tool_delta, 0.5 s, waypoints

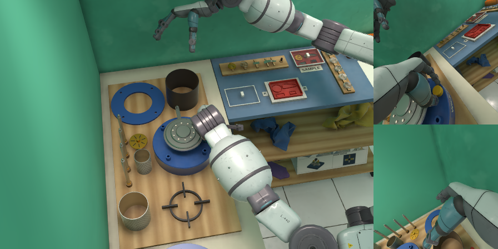R -51 941 1056, -37 65 -66, -87 -1 49, 119, tips 21 -14 152, 30 130 154, 6 130 155. L 68 1149 804, 0 100 0, 6 0 -100, 15, tips 10 -33 153, 35 -82 155, 9 -56 87. Base. Camera 2049, -1 81 59, 100 1 0

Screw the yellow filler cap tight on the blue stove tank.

R500500500t500500500m500500500 L500500500500500500485t511487497i491515497m500500499 B500500500
